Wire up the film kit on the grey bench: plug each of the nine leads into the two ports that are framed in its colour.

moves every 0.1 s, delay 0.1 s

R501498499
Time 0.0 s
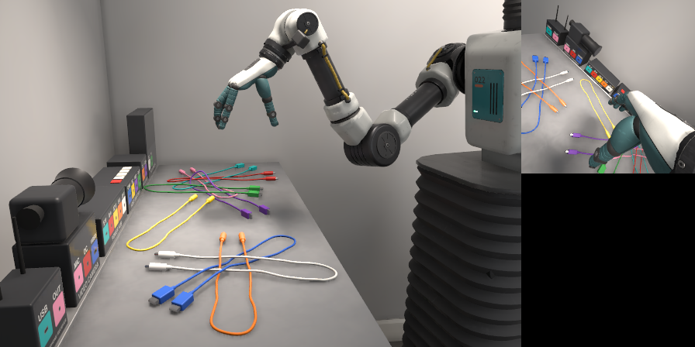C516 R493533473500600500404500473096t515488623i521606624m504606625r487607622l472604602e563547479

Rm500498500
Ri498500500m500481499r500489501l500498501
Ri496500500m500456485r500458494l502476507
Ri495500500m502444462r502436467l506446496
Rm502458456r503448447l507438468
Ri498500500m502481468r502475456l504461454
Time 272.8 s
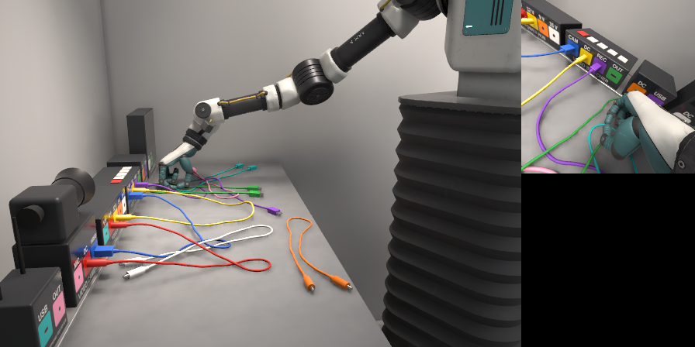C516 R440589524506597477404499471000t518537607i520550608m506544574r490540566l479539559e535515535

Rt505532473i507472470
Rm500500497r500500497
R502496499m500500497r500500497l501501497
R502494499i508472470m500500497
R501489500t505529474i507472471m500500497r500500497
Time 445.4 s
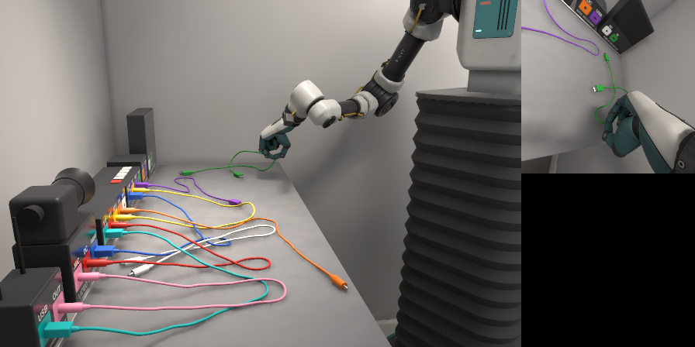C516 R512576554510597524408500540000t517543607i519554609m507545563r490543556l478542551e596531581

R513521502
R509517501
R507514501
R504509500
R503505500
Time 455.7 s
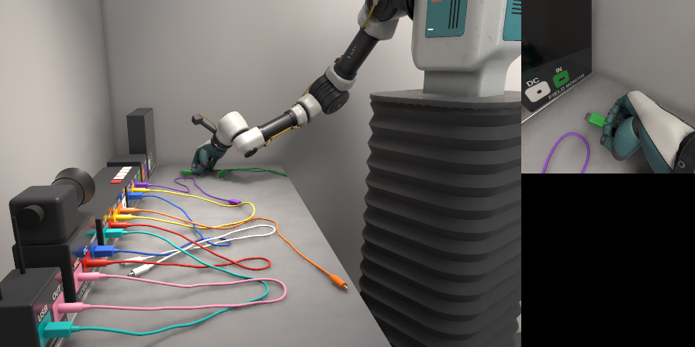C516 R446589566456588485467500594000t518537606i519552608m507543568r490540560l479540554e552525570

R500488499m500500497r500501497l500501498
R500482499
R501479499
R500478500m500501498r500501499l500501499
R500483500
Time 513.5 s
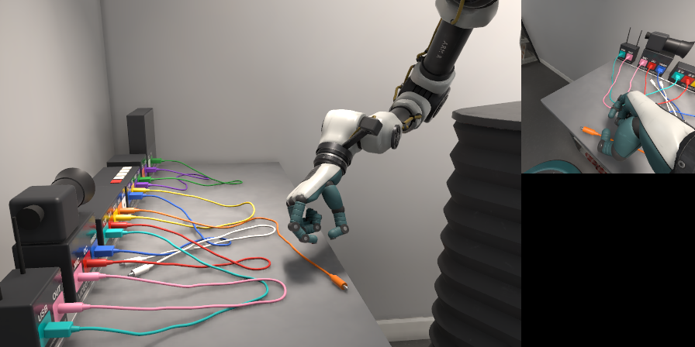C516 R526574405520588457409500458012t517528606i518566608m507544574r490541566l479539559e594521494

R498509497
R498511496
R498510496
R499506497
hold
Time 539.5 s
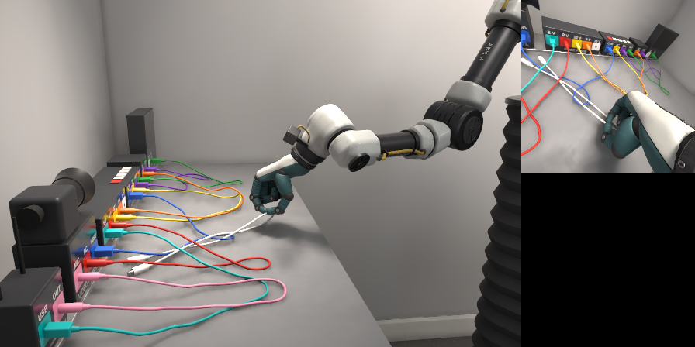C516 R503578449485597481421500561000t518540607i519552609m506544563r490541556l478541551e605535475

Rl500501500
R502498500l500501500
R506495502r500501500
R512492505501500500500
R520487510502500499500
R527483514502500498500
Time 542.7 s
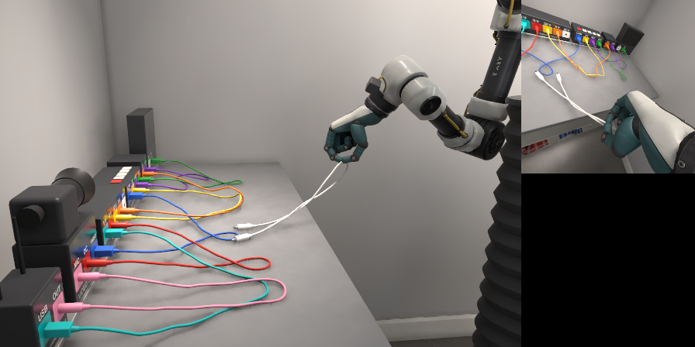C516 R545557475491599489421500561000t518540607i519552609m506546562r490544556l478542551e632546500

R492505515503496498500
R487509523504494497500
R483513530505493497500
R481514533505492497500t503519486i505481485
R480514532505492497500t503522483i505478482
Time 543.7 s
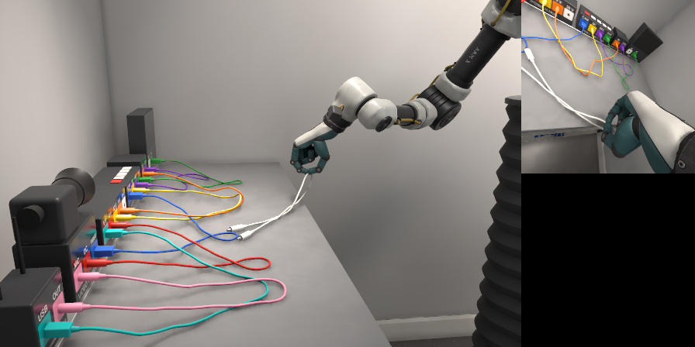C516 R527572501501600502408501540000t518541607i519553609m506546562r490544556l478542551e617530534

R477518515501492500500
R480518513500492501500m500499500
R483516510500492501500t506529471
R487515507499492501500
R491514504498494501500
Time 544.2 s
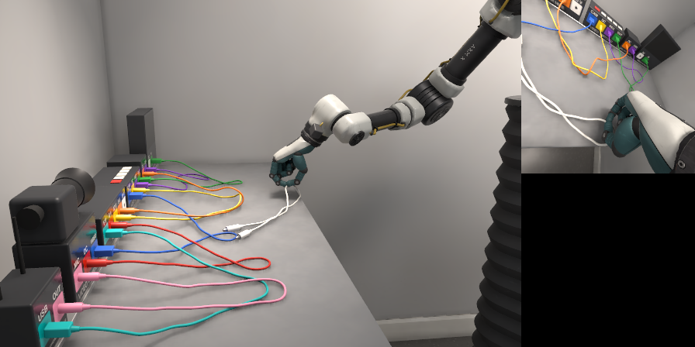C516 R515583508501600502404501526000t518543607i519554608m506545562r490544556l478542551e613528533

R493512503498496501500
R496509501499497501500t505527475i507470473
R498505500t504524479i506473477m500501498r499501498l500501499
R500502500t504520483i506476481l500501498
Rt503517487i505479485
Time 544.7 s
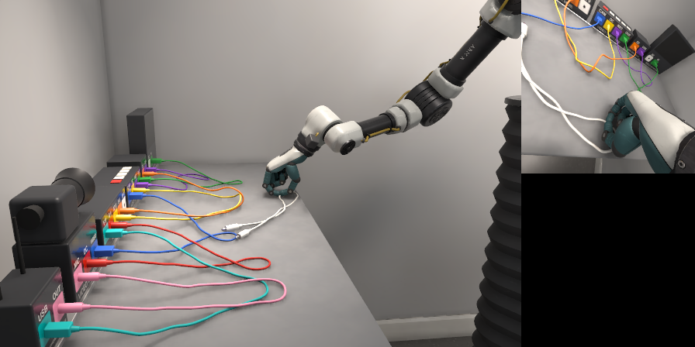C516 R512588510500600500402500520000t518542607i519554609m506545561r490544555l478542550e612529532

Rt502515488i504481487l501500500
Rm500500501r500500501l500500501
hold
Rt502514490i504484489m500499503r500499501l500499501
Rt500504495i501495494m500498506r500498504l501498503
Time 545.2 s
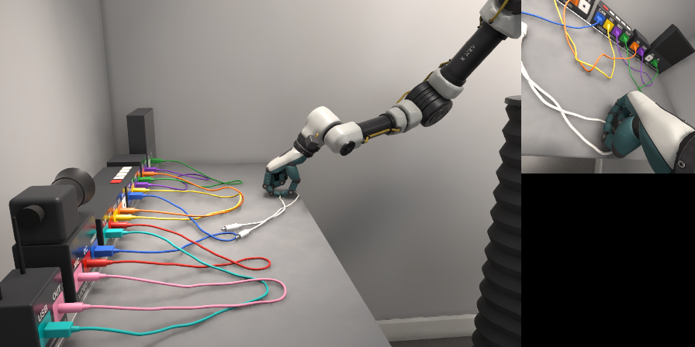C516 R512589510500600500402500520000t518540607i519553609m506545562r490544555l477542550e612529532

Rt500493499i499508498m500499506r500497507l502496506
Rt500488501i499513499m500499507r500498506l501498506
Rt499487502i498514500
Rt500492501i499508501m500500502r500500502l500500503
Rt500498499i500502500m500500505r500500502
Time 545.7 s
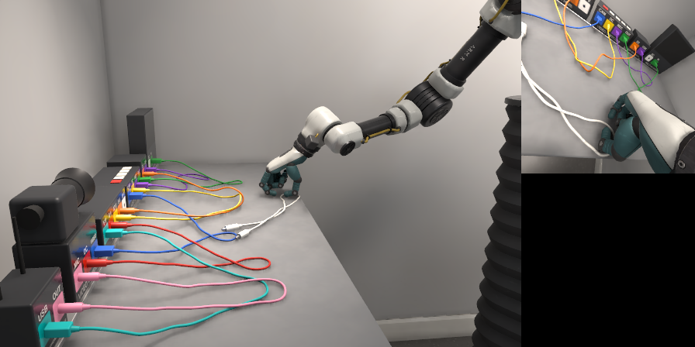C516 R512589510500600500402500520012t517528607i517567607m506544570r490541562l478539557e612529532

Rr500500502
R501497499i500499500r500500502l501500502
R501495499r500500502
R500490499
R500484499r500499501
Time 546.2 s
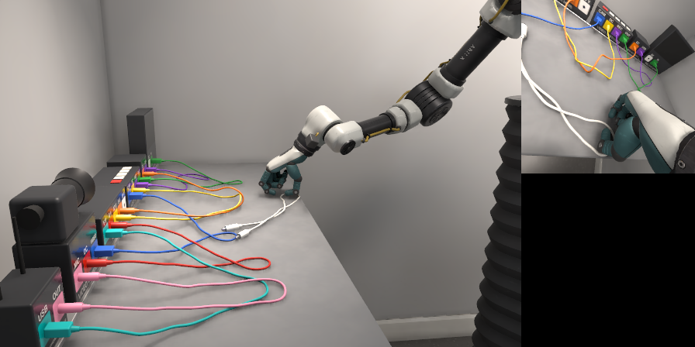C516 R512587510500600500402500520012t518528606i517566607m506543574r490541565l479539560e612528533

R502478499
R505472499499502500500
R511473497496506501500
R519478494494512502500
R529485491491518503500
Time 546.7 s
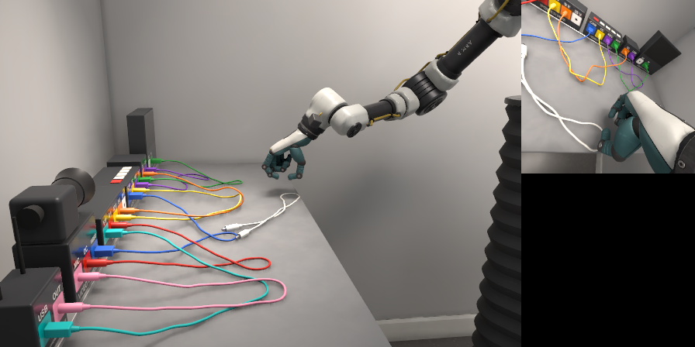C516 R517575508498600495404500530012t518528606i517566607m506543574r490540566l479539560e613521543

R537489489488522505500
R545492488486526507500
R550492486485530509500
R551493484486531511500
R549493484488530513500
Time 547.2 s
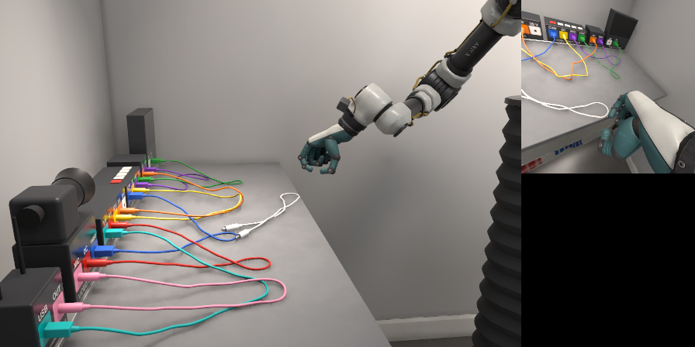C516 R542570500472593476434499575012t518528606i517566607m506543574r490540566l479539560e631525547

R544493486490527512500
R532495489494520509500
R519497493497512505500
R507499496498506502500
hold
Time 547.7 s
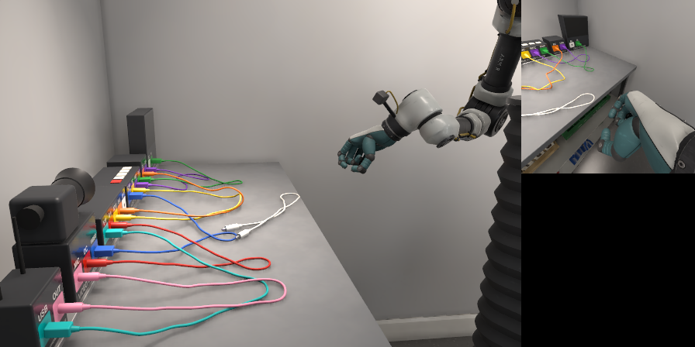C516 R554568497455587478456500590012t518528606i517566607m506543574r490540566l479539560e651537531

hold
hold
hold
hold
R500499498
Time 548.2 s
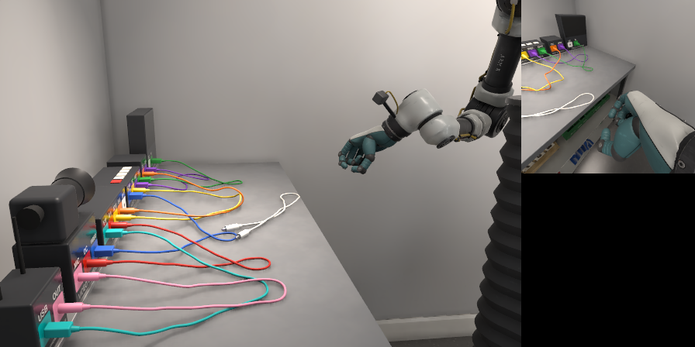C516 R553568497455587478456500590012t518528606i517566607m506543574r490540566l479539560e651537530

hold
R500499498
hold
hold
hold
B503500500
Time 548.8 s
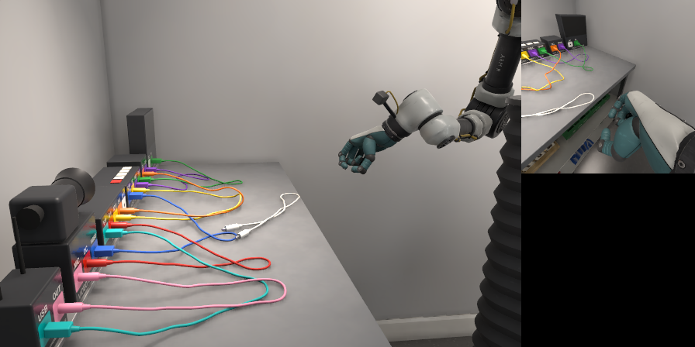C516 R553568497455587478456500590012t518528606i517566607m506543574r490540566l479539560e651537530

B510500500
B518499500
B527499500
B534499500
B540498499
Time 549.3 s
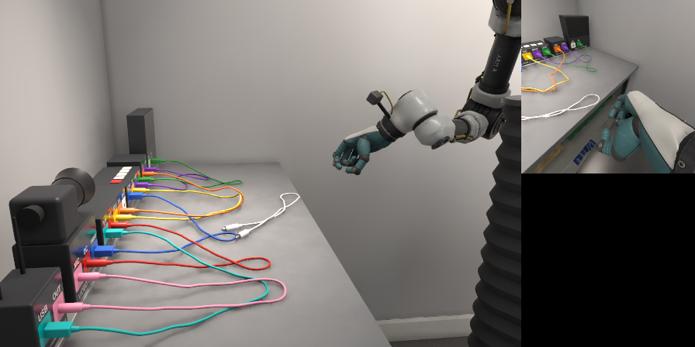C516 R546568492455587478456500590012t518528606i517566607m506543574r490540566l479539560e642538523

B544498499
B548498500
B551498500
B552498500
B552498500
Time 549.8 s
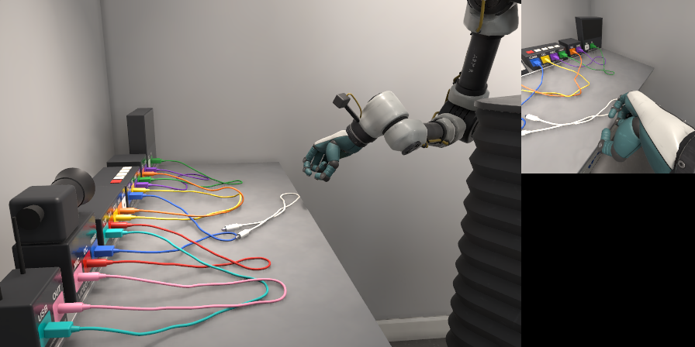C516 R524568478455587478456500590012t518528606i517566607m506543574r490540566l479539560e620538509

B550498500
B546498499
B542498499
B538498500
B531498500
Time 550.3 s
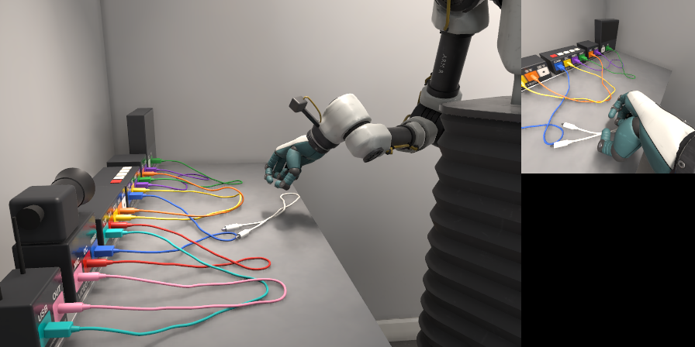C516 R503568464455587478457500590012t518528606i517566607m506543574r490540566l479539560e599537495

B523499500
B516500500
B508500500
hold
hold
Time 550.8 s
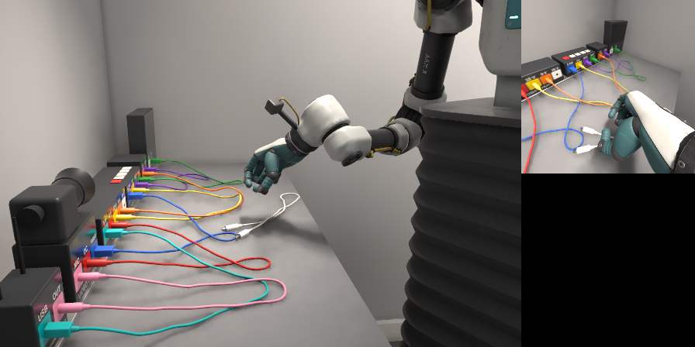C516 R494568458455587478457500590012t518528606i517566607m506543574r490540566l479539560e593537491

hold
hold
hold
hold
hold
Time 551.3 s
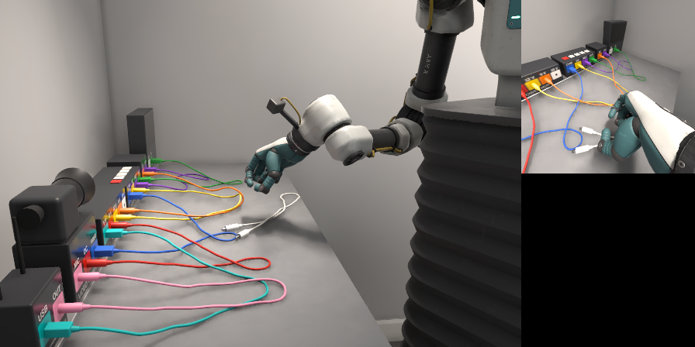C516 R495568459455587478457500590012t518528606i517566607m506543574r490540566l479539560e593537491

hold
R499504498
R498510497
R496516496
R495520495
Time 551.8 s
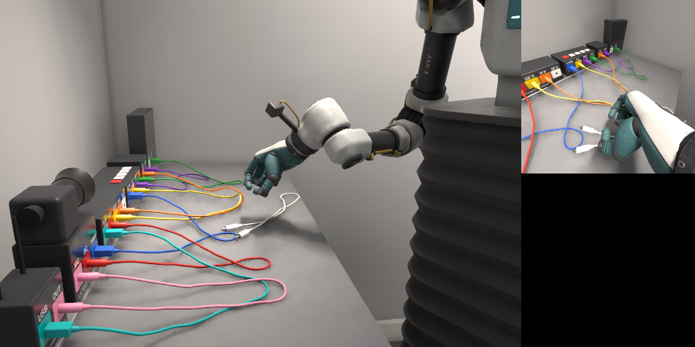C516 R494571458455587478457500590012t518528606i517566607m506543574r490540566l479539560e594539489

R495518495
R496512496
R499506498
hold
R500499499
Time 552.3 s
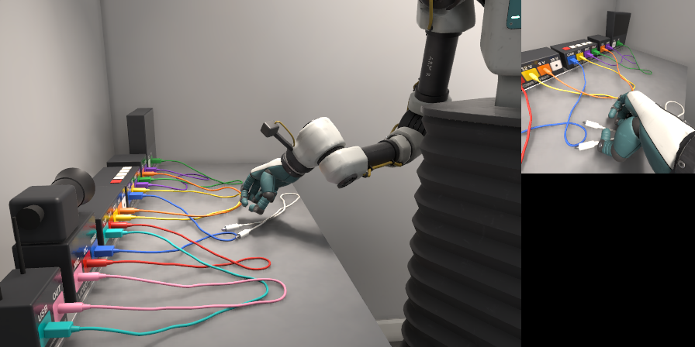C516 R492579457455587478457500590012t518528606i517566607m506543574r490540566l479539560e594540486

hold
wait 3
R500498500
hold
hold
R500499499
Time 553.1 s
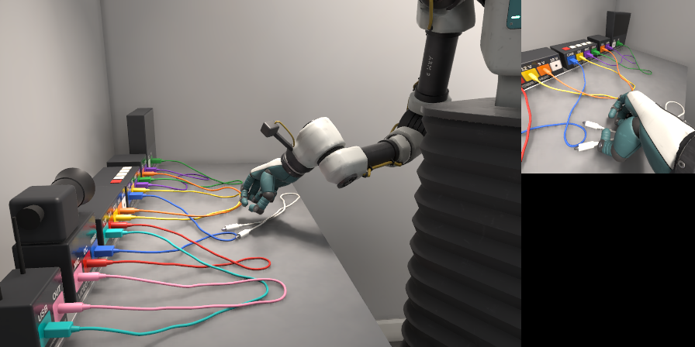C516 R492578457455587478457500590012t518528606i517566607m506543574r490540566l479539560e594540486

hold
R499501496500495500500t500502499i500498499
R499503491501488500500t500509497i501492497m500500497r500501498l500501498
R498508484501478500500t500504499i501496499m500500499r500500499l500500499
R497512477501468499500t501510496i502491496m500500497r500500498l500500498
R497515477501468499500t500496502i499504502m500500502r500500501l500500501
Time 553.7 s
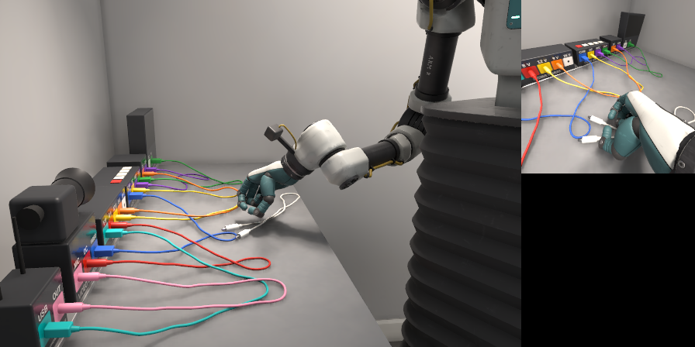C516 R492581452462587469436500577003t518534604i518561606m507543573r490540565l479539558e595538491

R498517484500477500500
R498515491500487500500r500500502
R499510495
R500505497t500504501i501496501
hold
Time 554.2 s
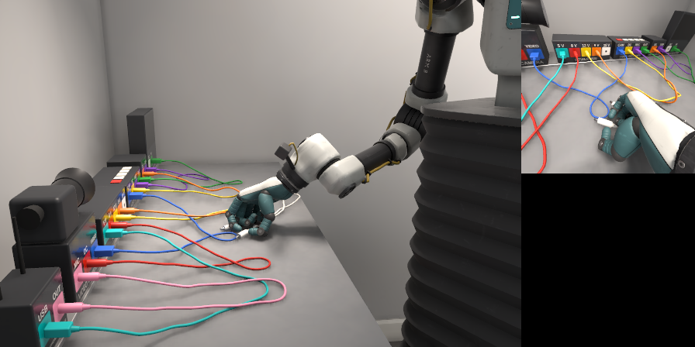C516 R491588446473588460417499555009t518530606i518564608m507543574r490540566l478539559e594537492

Rt500504500i501495500
Rt500502500i500494500
hold
Rt500503497i501494497r500500499
Rt502518489i504482488m500500498r500500497l501500498
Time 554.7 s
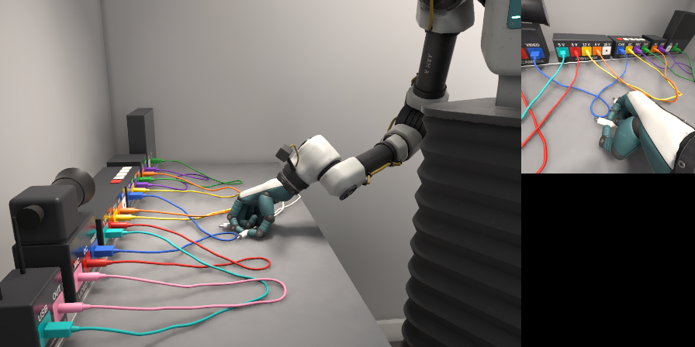C516 R491589446473588460416499555001t518534607i518558609m507543574r490540566l478539559e594537492

Rt504529478i507474477m500500497
Rt505531476i507472475m500500497r500500497l501500497
Rt505531475m500500497r500500497
R500499499m500500497l500500498
R500497500i508470474m500500497r500500497l500500498
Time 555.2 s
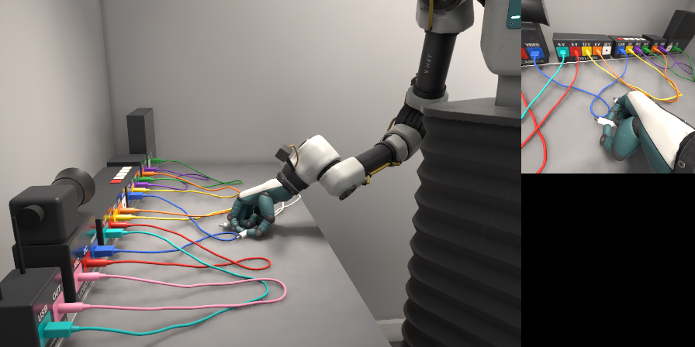C516 R491589446473588460416499555000t518537606i518558608m507543570r490540563l479540556e594537492

R500493499t505529475i508469473m500500497l500500498
R500487499t504527479i507471477m500500497r500500497l500501498
R500482499t503523482i506473480m500500497r500501497l500501498
R500480499t502520486i505476484m500500497l500501498
R500483499t502516490i504480488m500500497r500501497l500501498
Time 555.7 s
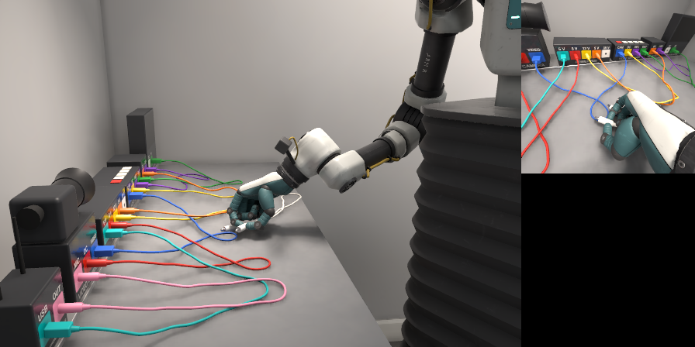C516 R491583446473588460417500555000t518538606i518558608m507543565r490541559l478541553e593535495

R500489498t502515490i504481489l500501498
R500493498m500501499r500501498l500501498
hold
R500498499
Ri504483489m500501500r500502500
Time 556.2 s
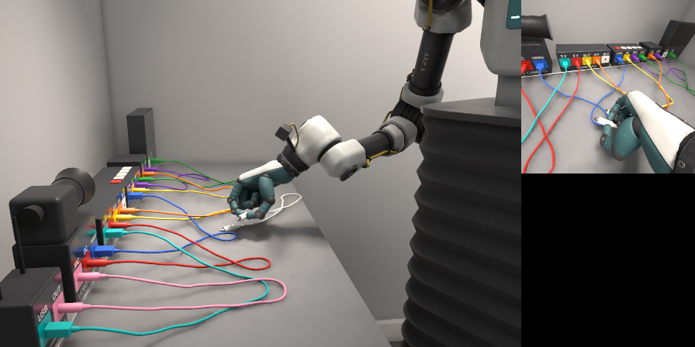C516 R491579446473588460417500555000t518536606i518557609m507544563r490542556l478542550e592535496

hold
R497495500500501500500
R493488501500503499500
R484481504499508498500
R474476509499515496500
R463478513499521494500
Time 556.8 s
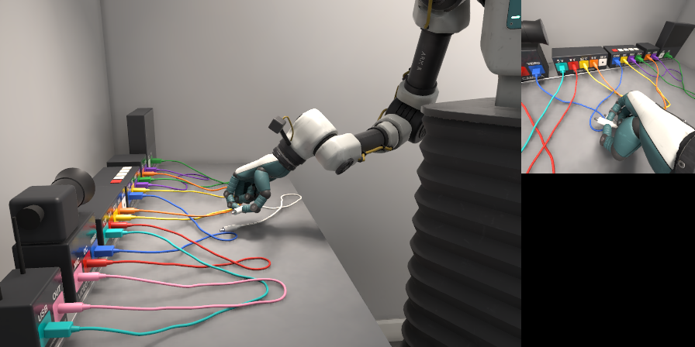C516 R487574448472588461422502562000t518536606i518557609m507545563r490544556l478542550e583534498

R454484515498525493500t502518488i504482488
R448490517497528493500t503521485i505479485
R447493518496529494500t503524482i506476482
R449497518495528495500t504527479i507474479
R452505517495527495500t504529476i507472476
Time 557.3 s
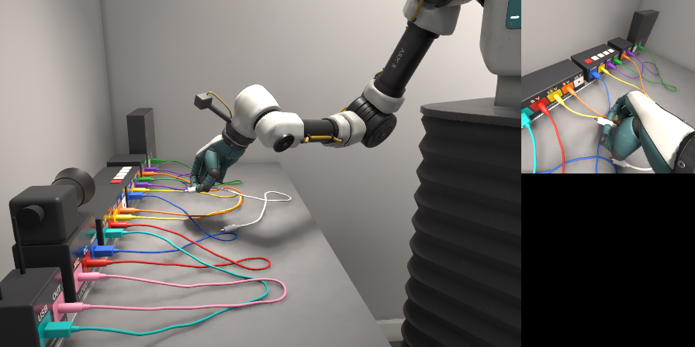C516 R460568457466589471461515591000t518536606i518557609m507545563r490544556l478542550e555534485

R458514514496522496500t505531473i508470473
R465522509497516498500i508470472
R474522505498510499500
R484516500
R492509499
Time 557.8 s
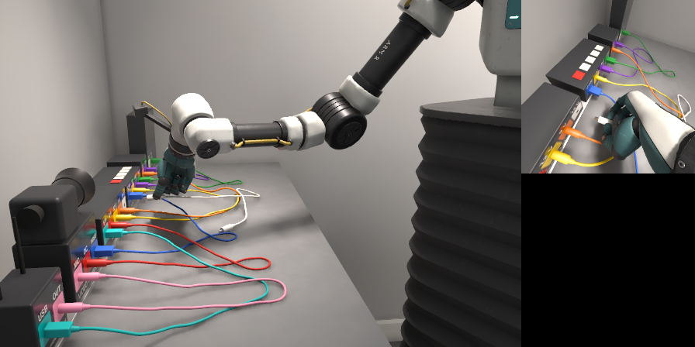C516 R441577463463590476492523597000t518538606i518559609m507545563r490544556l478542550e540531468

Rt505528476i508469474
R501499500t504524480i507471478m500501499r499500499
Rt503521484i506474482m500501498r499501498l500501499
Rt502518487i505478485
Rt501514490i504481489
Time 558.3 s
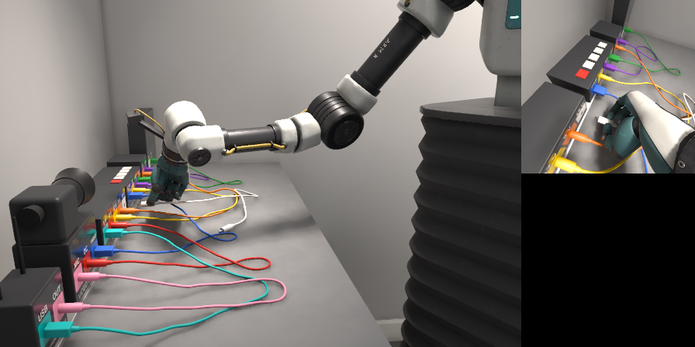C516 R439579463462590476491522597000t518538606i518558609m507546561r490544555l478543550e539531467

hold
R502498500m500500501r500500501l501499501
hold
hold
hold
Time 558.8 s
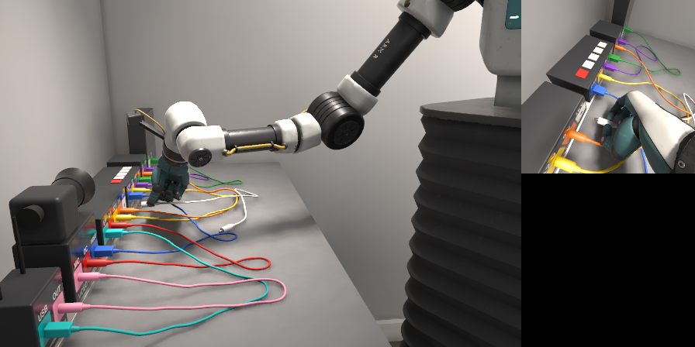C516 R439579463462589476491522597000t518536606i518557608m507546562r490544556l478542550e539531468

R495498500488502499500
R490498500477503498500
R490497500482502498500t502519488i504482488m500499501r500499500
R493498499t503522485i505479485
R494497498
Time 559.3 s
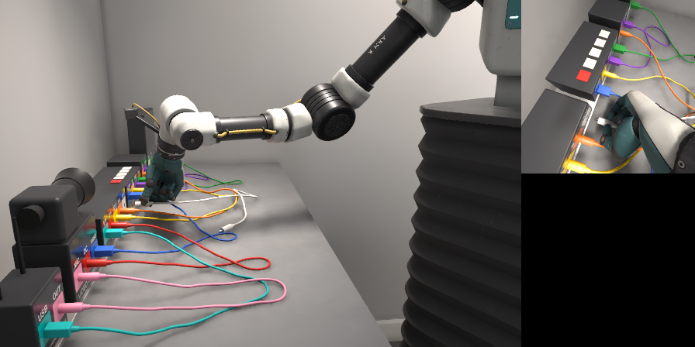C516 R435579463463583458495544590000t518536606i518557608m507545562r490543556l478542550e535527472

R495497498t502517489i504483489m500500499r500500499
R497498499i504483490m500501500
R498499500
R497498500
R497498499
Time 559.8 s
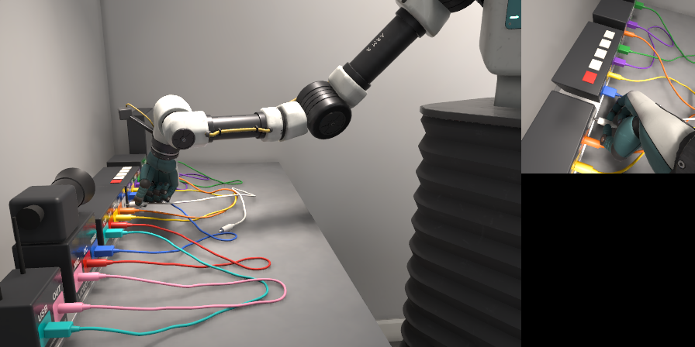C516 R432579462464583458495544590000t518536606i518557609m507546563r490543555l478542550e533526469

R498498499
R498498499
Rt503519488i504482488
Rt504522485i505479485m500499500r500500501
Rt504524482i506477482
